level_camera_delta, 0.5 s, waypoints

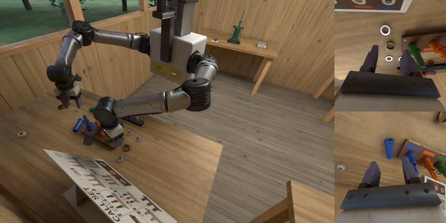R -446 542 621, 0 100 0, 100 0 7, 51. L -195 562 424, 0 100 0, -71 0 70, 51. Base. Camera 692, 4 67 74, 100 -6 0

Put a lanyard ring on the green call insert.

R500500500 L510578483499494500500 B500500500
